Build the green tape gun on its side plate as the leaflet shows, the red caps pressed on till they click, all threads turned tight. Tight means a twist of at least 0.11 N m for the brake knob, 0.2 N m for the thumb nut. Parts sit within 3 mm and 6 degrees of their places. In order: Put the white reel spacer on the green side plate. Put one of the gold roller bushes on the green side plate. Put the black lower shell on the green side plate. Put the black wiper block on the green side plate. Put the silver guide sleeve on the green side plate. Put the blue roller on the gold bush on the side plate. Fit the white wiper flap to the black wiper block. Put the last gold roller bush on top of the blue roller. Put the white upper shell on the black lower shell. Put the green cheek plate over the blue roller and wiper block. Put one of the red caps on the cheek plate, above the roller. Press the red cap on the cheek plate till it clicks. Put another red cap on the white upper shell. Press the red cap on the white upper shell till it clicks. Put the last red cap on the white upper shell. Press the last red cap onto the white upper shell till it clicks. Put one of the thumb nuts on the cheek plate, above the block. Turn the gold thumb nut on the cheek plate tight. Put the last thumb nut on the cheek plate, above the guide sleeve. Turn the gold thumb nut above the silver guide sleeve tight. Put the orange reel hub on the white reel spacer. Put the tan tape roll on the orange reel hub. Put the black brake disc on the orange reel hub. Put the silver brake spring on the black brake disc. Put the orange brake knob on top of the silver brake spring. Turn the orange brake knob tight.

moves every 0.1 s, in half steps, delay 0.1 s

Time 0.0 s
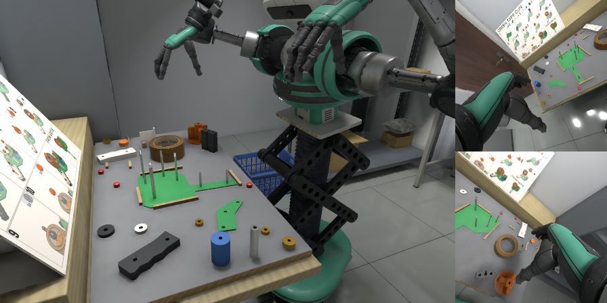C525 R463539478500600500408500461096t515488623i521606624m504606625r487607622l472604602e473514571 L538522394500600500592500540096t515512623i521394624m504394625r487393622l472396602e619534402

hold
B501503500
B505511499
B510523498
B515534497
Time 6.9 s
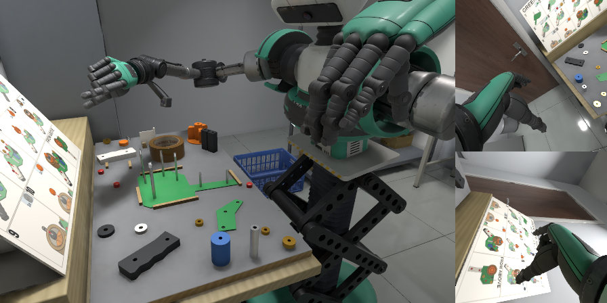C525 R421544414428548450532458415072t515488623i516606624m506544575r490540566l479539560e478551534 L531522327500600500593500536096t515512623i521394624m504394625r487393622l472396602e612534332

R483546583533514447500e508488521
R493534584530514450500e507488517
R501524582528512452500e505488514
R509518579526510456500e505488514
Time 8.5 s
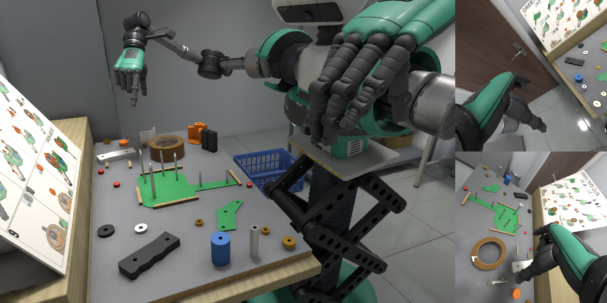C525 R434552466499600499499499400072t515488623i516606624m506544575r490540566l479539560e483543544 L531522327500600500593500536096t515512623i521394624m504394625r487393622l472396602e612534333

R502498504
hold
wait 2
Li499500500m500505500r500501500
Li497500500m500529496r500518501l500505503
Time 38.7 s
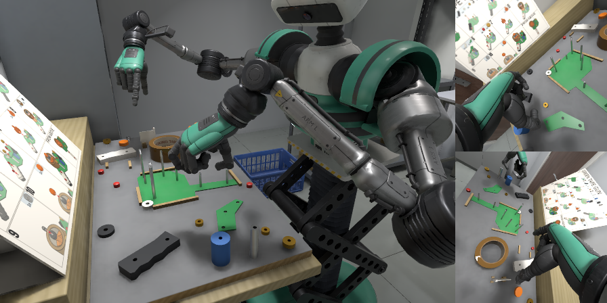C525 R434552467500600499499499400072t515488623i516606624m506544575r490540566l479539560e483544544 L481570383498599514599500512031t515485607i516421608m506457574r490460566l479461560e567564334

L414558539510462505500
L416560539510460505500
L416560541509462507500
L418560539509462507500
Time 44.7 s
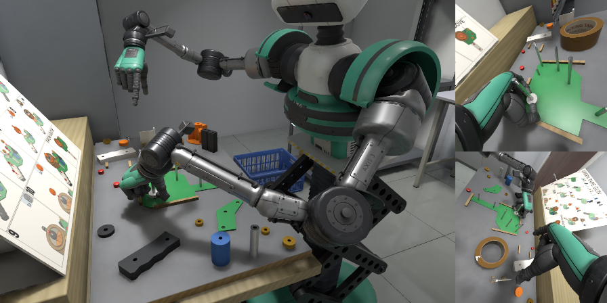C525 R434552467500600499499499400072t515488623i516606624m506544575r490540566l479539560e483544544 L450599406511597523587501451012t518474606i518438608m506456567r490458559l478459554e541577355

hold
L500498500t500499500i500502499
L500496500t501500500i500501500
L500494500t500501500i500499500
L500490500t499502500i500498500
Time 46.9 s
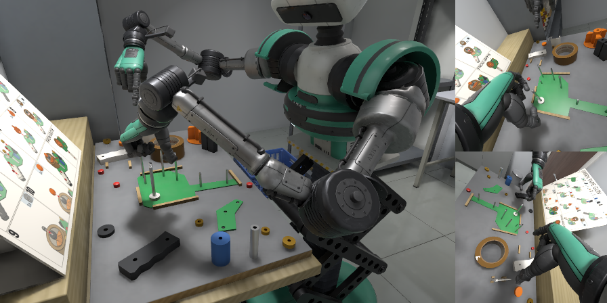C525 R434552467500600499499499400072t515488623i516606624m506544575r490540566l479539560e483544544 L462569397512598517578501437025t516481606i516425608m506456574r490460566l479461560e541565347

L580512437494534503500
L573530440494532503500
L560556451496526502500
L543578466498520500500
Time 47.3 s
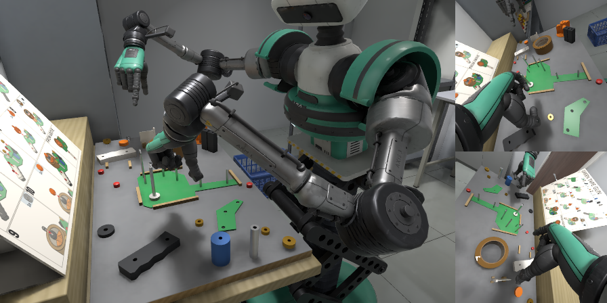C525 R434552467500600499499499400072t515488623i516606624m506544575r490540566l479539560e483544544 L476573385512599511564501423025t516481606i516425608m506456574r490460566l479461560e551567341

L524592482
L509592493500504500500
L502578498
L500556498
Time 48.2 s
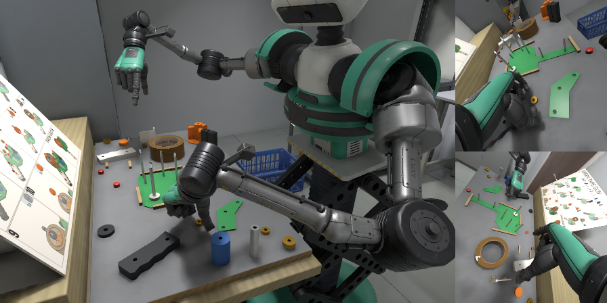C525 R434552467500600499499499400072t515488623i516606624m506544575r490540566l479539560e483544544 L480598382512599510558501419025t516481606i516425608m506456574r490460566l479461560e564575341

L502520500t502489500i502511500
L500522500i501512500
L500518500i501511500
L500510500t500495500i500505500
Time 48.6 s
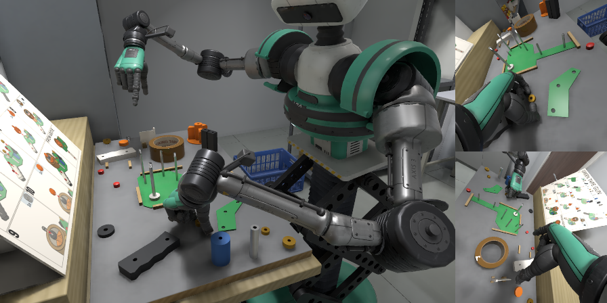C525 R434552467500600499499499400072t515488623i516606624m506544575r490540566l479539560e483544544 L480602382513599509558500419009t518471606i518437608m506456574r490460566l479461560e565576341

Lt500496500i501504500
Lt499500500i500501499
Lt499505499i500504498m500500499r500500499l500500499
Lt500502498i501506497m500500497r500500497l500500497
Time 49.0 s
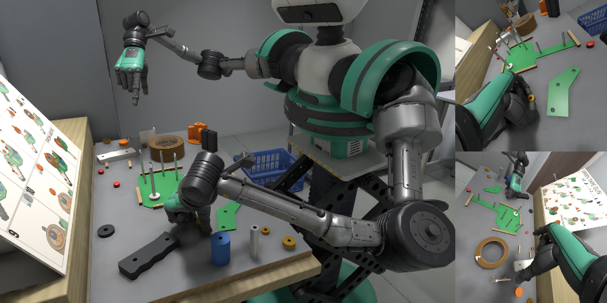C525 R434552467500600499499499400072t515488623i516606624m506544575r490540566l479539560e483544544 L480602382513599509558500419006t517469607i518439608m506456574r490460566l479461560e565576341

Lt500500498i501506497l501500497
Lt501497499m500500497r500500497
L500494500t501495499i501505499m500500497r500500497l501499497
L500472500t500497500i500504500m500500497
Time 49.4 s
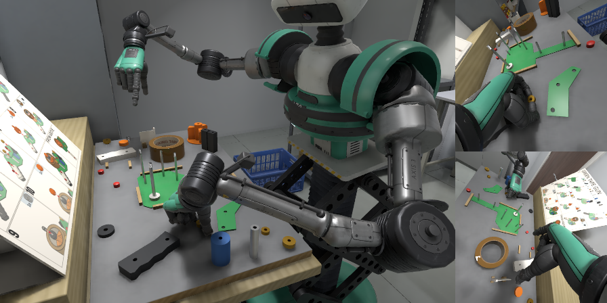C525 R434552467500600499499499400072t515488623i516606624m506544575r490540566l479539560e483544544 L480602382513599509558500419006t518470606i518442607m506456570r490460562l479461556e565576341

L500444502t499500500i500503500m500500497r500500497
L500416504m500500497r500499498l500499498
L497402510500494498500
L485410531500474498500t500499499
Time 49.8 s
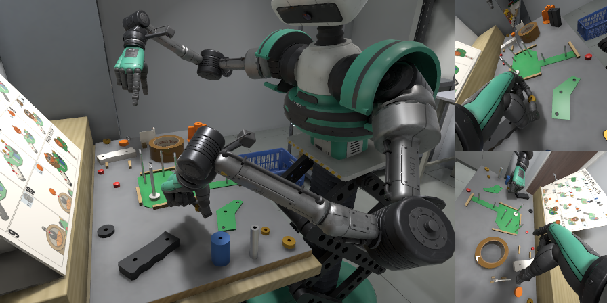C525 R434552467500600499499499400072t515488623i516606624m506544575r490540566l479539560e483544544 L480586383513599509560500420006t518471606i518442608m506456566r490459559l479459553e560572340

L473430552500454500500
L466460567500442500500l500500501
L464484573500436500500t500498499i501503498r499499499
L461496575500434502500i501504498m500499499l500500499
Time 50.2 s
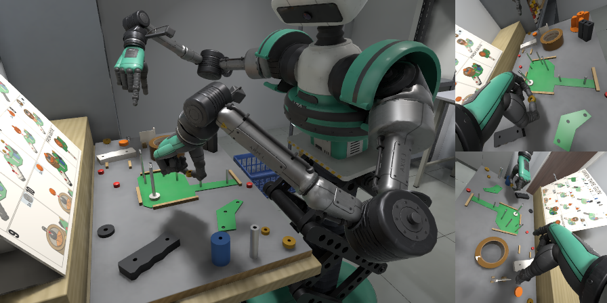C525 R434552467500600499499499400072t515488623i516606624m506544575r490540566l479539560e483544544 L473577396509599513586499449006t518470606i518443608m506456566r490459559l479459554e554570342

L461498575500434502500t500497498i501505497m500499498r500499498
L461498575500434502500t500497498r500499498l500499498
L459498575500432502500t500496498i501506497m500500498r500499498
L459500577500432502500l500499499
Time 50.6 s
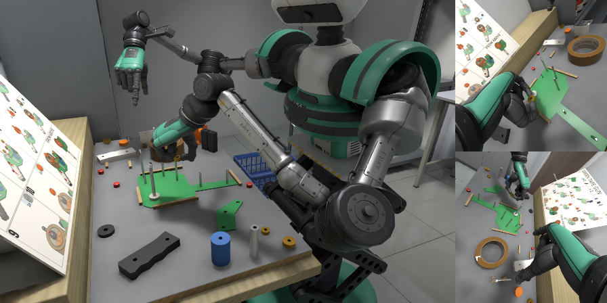C525 R434552467500600499499499400072t515488623i516606624m506544575r490540566l479539560e483544544 L465576410502599515599500489006t519470606i518442608m506455564r490458557l478459552e545572348

L461502577500432502500i501507496
L461504577500432500500t499498498e422486588
L462504573500436500500e425464582
L471510558498448500500e443458561
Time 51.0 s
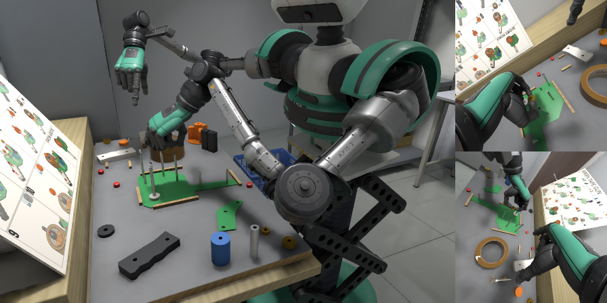C525 R434552467500600499499499400072t515488623i516606624m506544575r490540566l479539560e483544544 L456576426494599515592500538005t519469606i518442609m506455563r490457556l478458551e529571364

L481518538498464502500e465468539
L490514519500482502500e482484521
L497504506500494500500
L500500500t499499498i501506496m500499499
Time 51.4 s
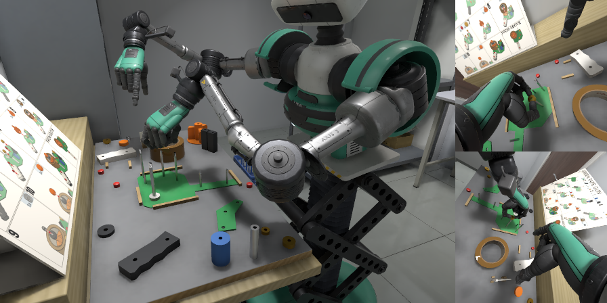C525 R434552467500600499499499400072t515488623i516606624m506544575r490540566l479539560e483544544 L452579433490599512581501558006t519469606i518442609m506455563r490457556l478458551e520564374

Lt499501499i501504498
Lm500500501r500500501l501501501
L498506496496500502500m500501503r500501502l501501502
L497512494490500503500i500503499e499486492
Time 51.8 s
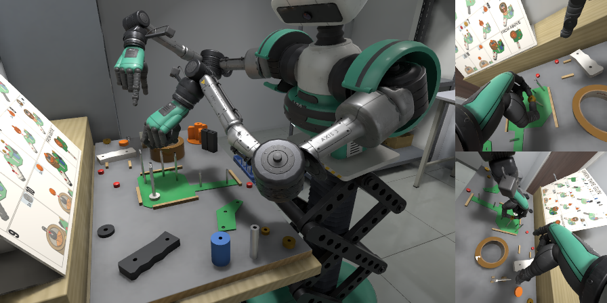C525 R434552467500600499499499400072t515488623i516606624m506544575r490540566l479539560e483544544 L452579433490599511581502558007t518471606i519443608m506455564r490458557l479459552e520564374

L499512494m500501503e497482488
L500510498e499486490
L500516500e501494492
L500522500e501492490
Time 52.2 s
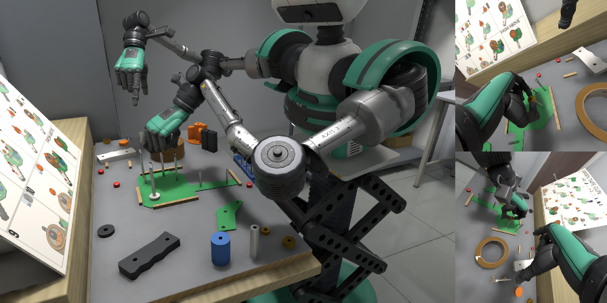C525 R434552467500600499499499400072t515488623i516606624m506544575r490540566l479539560e483544544 L452582432488599507581505558006t518471606i518443608m506456566r490458559l479459553e520562372

L502536500e503496488
L502546500e507506491
L502550500
L502550500
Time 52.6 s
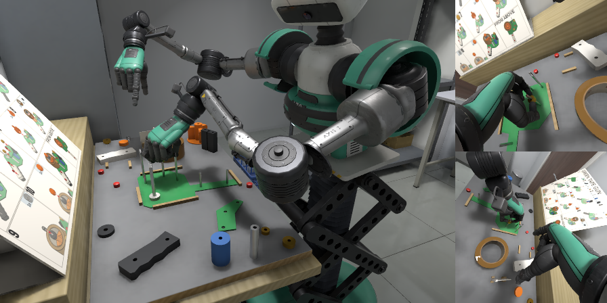C525 R434552467500600499499499400072t515488623i516606624m506544575r490540566l479539560e483544544 L451590432489599507581505558006t518471606i518443608m506456567r490458559l479459553e520561370

L500538500
L500526500
hold
L502502500
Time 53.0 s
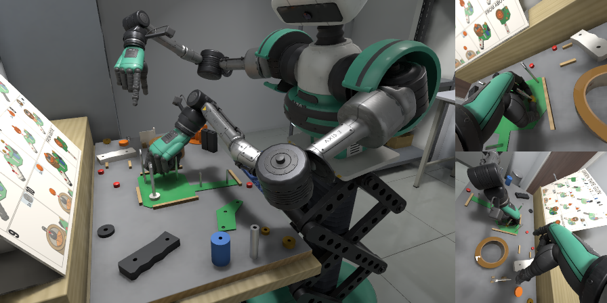C525 R434552467500600499499499400072t515488623i516606624m506544575r490540566l479539560e483544544 L451598432489599507581505558006t518471606i518443608m506456567r490458559l479459553e522565370

hold
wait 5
L502498500i500501499
L502496500i500501500
L500494500t500501500i500499500
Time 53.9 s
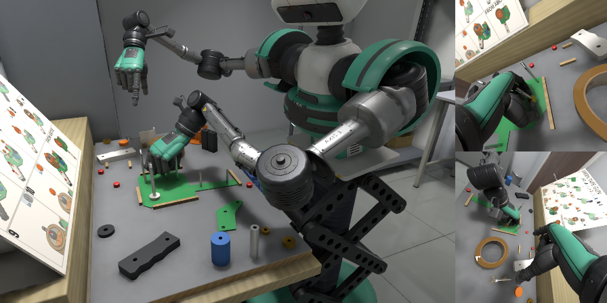C525 R434552467500600499499499400072t515488623i516606624m506544575r490540566l479539560e483544544 L452598432489599507581505558007t518471606i518442608m506456567r490458559l479459553e522565370

L500490500t500502500i500498500
L500470500t500503501i500498500
L502450502t500504500i500497500
L502444502t499504500i499492499m500500503r500500502l500500502e486474501
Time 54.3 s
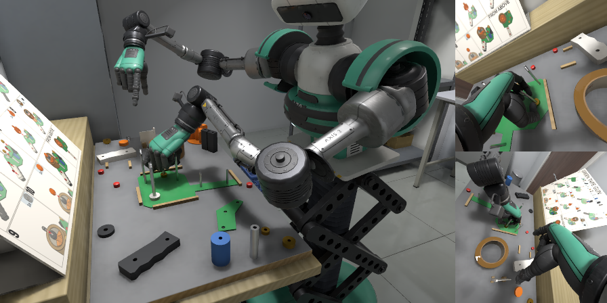C525 R434552467500600499499499400072t515488623i516606624m506544575r490540566l479539560e483544544 L452593432488599508581505558010t518473606i518440609m506456567r490458559l479459553e522564370

L500454500t499502500m500500505r500502503
L500472498t499499500m500500506r500503504l501502503
L500490500t500497500r500502504l501502503
L500498500t500498500m500500503r500500502
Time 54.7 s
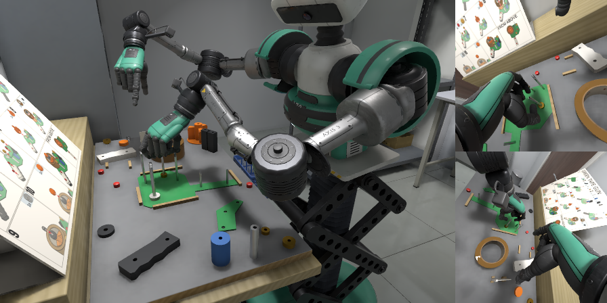C525 R434552467500600499499499400072t515488623i516606624m506544575r490540566l479539560e483544544 L452585432489599507581505558016t517475606i517433608m506456572r490461562l479460556e520560370

Lr500500502l500500502
Lr500500502
Lt501502504i500496506m500500504r500500502l500500501
Lt501512513i500484515m499495522r500499501
Lt500526518i502471517m498472544r500499501
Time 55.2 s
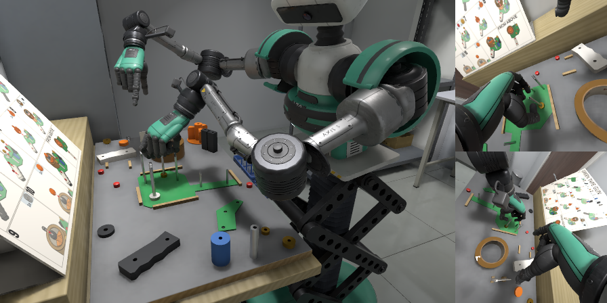C525 R434552467500600499499499400072t515488623i516606624m506544575r490540566l479539560e483544544 L452585432489599507581505558017t518475608i517430611m506457576r490461565l479461558e519560370

Lt498532513i503471510m498448545l500500501
Lt499526504i505479502m500448528
Lt498513499i505491499m503462508
Lt499506498i504496499m502481500
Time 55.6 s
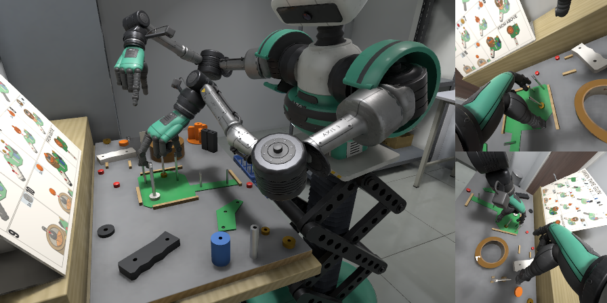C525 R434552467500600499499499400072t515488623i516606624m506544575r490540566l479539560e483544544 L452585432489599507581505558092t517508624i521396625m505406625r490460566l479461559e519560370

hold
Lm500497500
L500496500t499493501i500505501m500503500
L500472498t500486501i500512501m500509500e492470495
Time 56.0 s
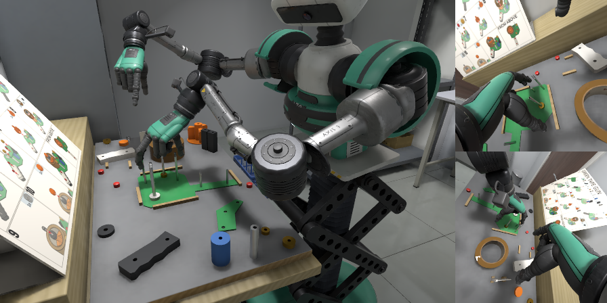C525 R434552467500600499499499400072t515488623i516606624m506544575r490540566l479539560e483544544 L452585432489599507581505558096t515511623i524396624m506394625r490460566l478461559e519560370

L500444496500496500500t500482501i500515501m500512500e485438491
L502424480498486498500t500485501i500513500m500512500e483414487
L505420460498472496500t500493500i500511500m500512500e487404485
L505434436498456496500t500495500i500505500m500511500e496406482
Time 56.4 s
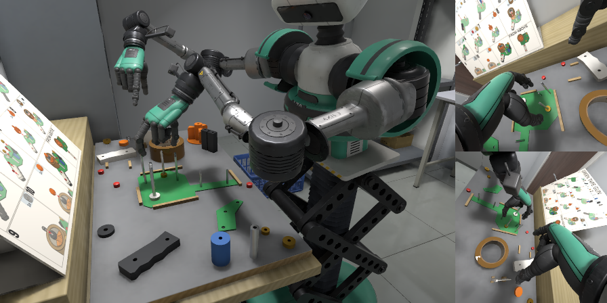C525 R434552467500600499499499400072t515488623i516606624m506544575r490540566l479539560e483544544 L452571427489599506575505566066t515492624i524413625m506409625r490460566l478461559e516543368

L507458420498444496500i500504500m500505500e504418482
L508478410499436494500t500499500i500501500m501500500e510432481
L508490406499434494500t500495500i500504500m500501500r500500499l500500499e511436485
L508498406497436494500t500499500i500501500r499500500l501500500e513436489
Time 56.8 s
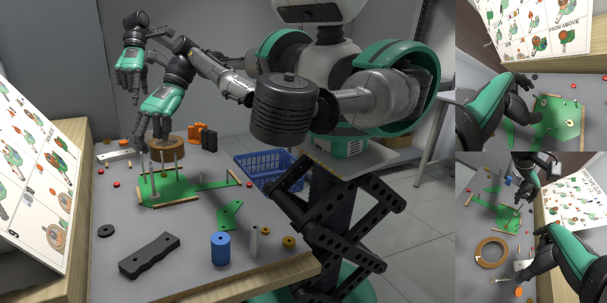C525 R434552467500600499499499400072t515488623i516606624m506544575r490540566l479539560e483544544 L454565412490599501544503590060t515490624i524416625m507414625r490460566l478461559e517531365

L508498406499436494500t500497500i500502500r500500499e517436489
L508498406501436494500t500502500i500499500m500502500r500500501l500500501e514444495
L508498408501436494500e512454499
L508498408501436494500e510458503
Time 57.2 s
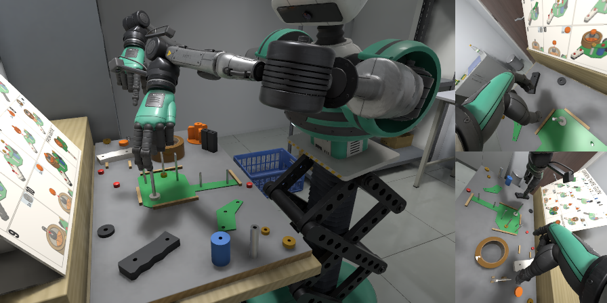C525 R434552467500600499499499400072t515488623i516606624m506544575r490540566l479539560e483544544 L455565391494600497498503600056t515488624i524418625m506416625r490460566l479461559e521518362

L506500406503436494500e508470503
L506504406502436496500r500500499e504480502
L508514408502436496500e500492502
L509542418502444496500e494504505
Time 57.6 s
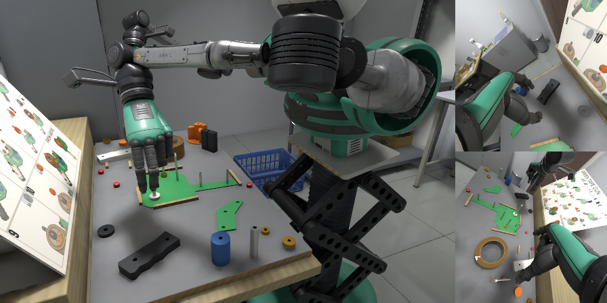C525 R434552467500600499499499400072t515488623i516606624m506544575r490540566l479539560e483543544 L457565371498600498452501588058t515490624i524417625m506417625r490460566l478461560e523511362

L506562430502454496500e492518503
L504580454500470498500e490534499
L504590478500486500500e486544497
L503576494500496500500e490534501
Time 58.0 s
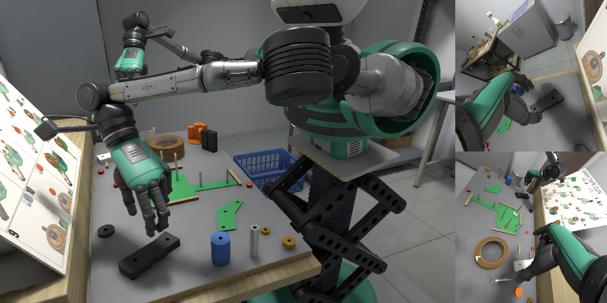C525 R434552466500600499499499400072t515488623i516606624m506544575r490540566l479539560e483544544 L458580359501600499428501570058t515490624i524417625m506417625r490460566l478461560e521516362

L502558498500498500500
L500530500
hold
L502500502
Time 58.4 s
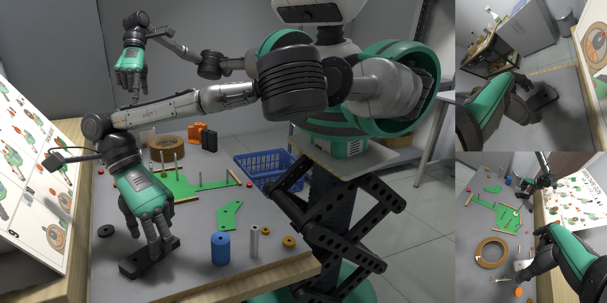C525 R434552467500600499499499400072t515488623i516606624m506544575r490540566l479539560e483544544 L458590358501600499427501569058t515490624i524417625m506417625r490460566l478461560e520522363

hold
L500500500t500497500i500502500m500502500
L500510498500502502500t500492500i500508500m500508500
L500522498t500487500i500512500m500512500
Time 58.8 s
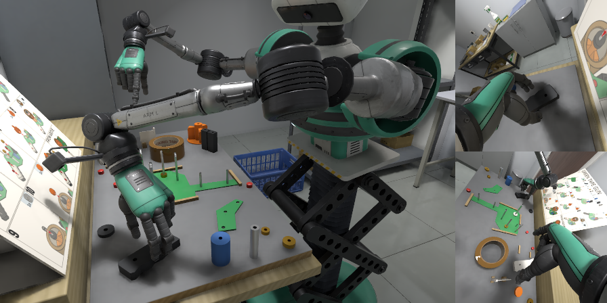C525 R434552467500600499499499400072t515488623i516606624m506544575r490540566l479539560e483544544 L458590358500600499427501569056t515489624i524418625m506418625r490460566l478461560e520522362

L500524498t500488500i500512500m500512500
L500522500t500490500i500505500m500507500
L500512500t500502500i500498500m500505500
Lt500495499i500504499m500503499l501500499
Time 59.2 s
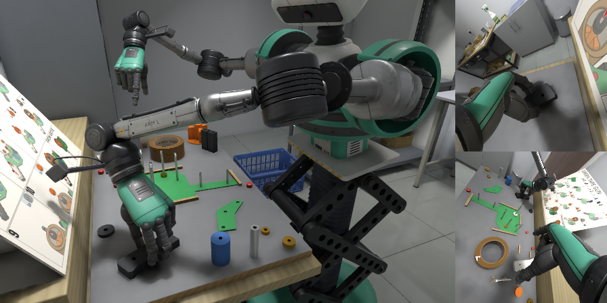C525 R434552467500600499499499400072t515488623i516606624m506544575r490540566l479539560e483544544 L458595358500600499428501569034t515478625i524428626m506429626r490460566l478461560e519524362

Lt501485496i499510498m500508497r500500497l501500497
Lt502474493i499514497m499510496
Lt502476493i499512497r500500497
Lt502475493i499513497m499512496r500500497l501500497
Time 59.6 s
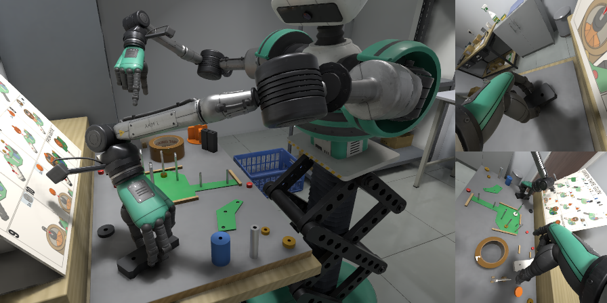C525 R434552467500600499499499400072t515488623i516606624m506544575r490540566l479539560e483544544 L458595358500600499428501569032t515477624i524430625m506430625r490460563l479461557e519524362

L502500500
L502496500r500500497
L504472504500508500500r500500497l500500498
L505446510500518500500
L510440523500536502500
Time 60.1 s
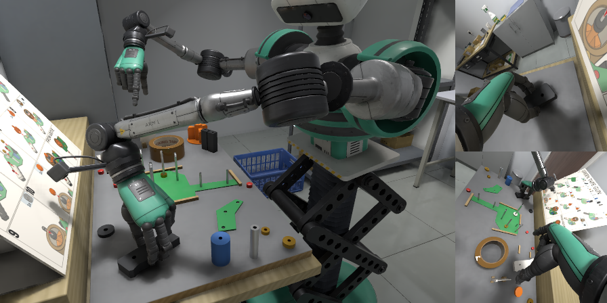C525 R434552466500600499499499400072t515488623i516606624m506544575r490540566l479539560e483544544 L459592358500600499431501572032t515477624i524431625m506431625r490460559l479461554e521520361

L517452534500554502500r500499498l500499498e532444477
L521470538500564500500e532450477
L521484538500566498500e532462479
L521492540500566500500r499499499l500499499
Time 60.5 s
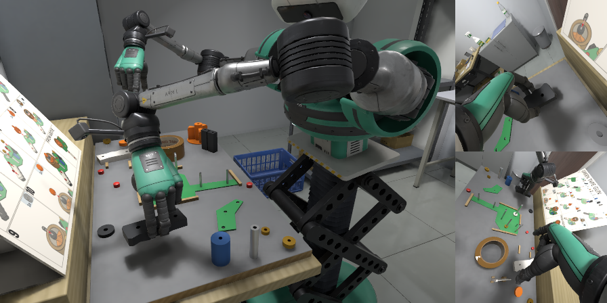C525 R434552467500600499499499400072t515488623i516606624m506544575r490540566l479539560e483544544 L462584364499600499459501591032t515477624i524431625m506431625r491460557l479460552e526512357

L521498540500566500500
L519494540500568500500
L521496540500568500500t503475493r500498499l500499500e534478479
L521494540500566500500
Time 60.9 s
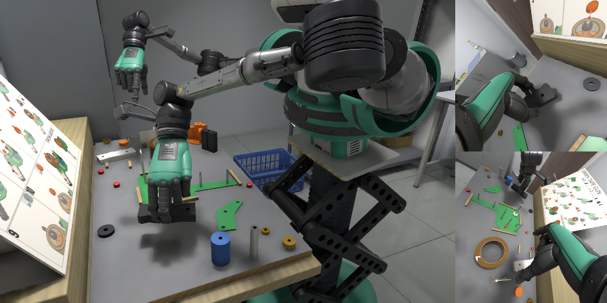C525 R434552467500600499499499400072t515488623i516606624m506544575r490540566l479539560e483544544 L466583373499600499508501600032t515477624i524431625m506431625r490459557l478459551e533507351

L519496538500566500500
L519496538500566500500
L521496538502566500500e538496475
L521496540502566500500e540498473
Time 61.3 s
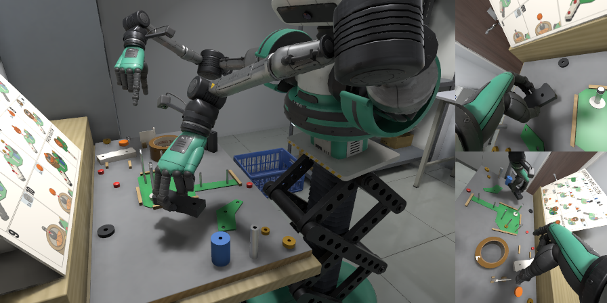C525 R434552467500600499499499400072t515488623i516606624m506544575r490540566l479539560e483544544 L470582381499600498555502584032t515477624i524431625m506431625r490457556l478458551e541505346

L521496540500566500500e540500473
L519496540500566500500e541506471
L519496538502566500500e540510473
L519496538502566500500e540508475
